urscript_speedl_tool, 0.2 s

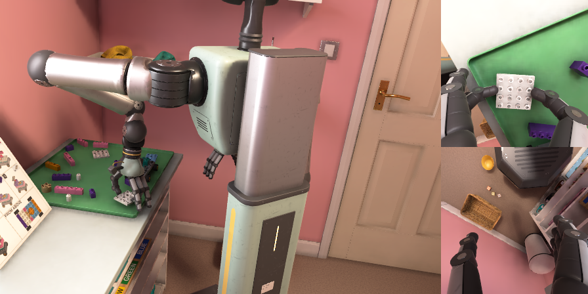R 75 708 1414, 0 100 0, -85 0 -52, 126, tips 0 -75 145, 23 74 147, 0 74 147, -23 74 147. L -259 688 1112, -10 98 -15, -84 0 55, 52, tips 0 36 133, 23 -83 143, 0 -34 134, -23 -83 143. Base. Camera 716, 3 39 92, 100 -9 0

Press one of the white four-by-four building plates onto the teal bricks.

speedl(in_tool([0.000, 0.000, 0.000, 0.00, 0.00, 0.00]), a=5) # right
rq_move(0) # right
set_thumb([0.000, 0.000, 0.000]) # right
set_index([0.000, 0.000, 0.000]) # right
set_middle([0.000, 0.000, 0.000]) # right
set_ring([0.000, 0.000, 0.000]) # right
speedl(in_tool([-0.002, 0.004, -0.020, 0.00, 0.00, 0.00]), a=5) # left
rq_move(179) # left
set_thumb([0.000, 0.000, 0.000]) # left
set_index([0.000, 0.014, 0.007]) # left
set_middle([0.000, 0.000, 0.000]) # left
set_ring([0.000, 0.014, 0.007]) # left
set_base([0.000, 0.000, 0.00])
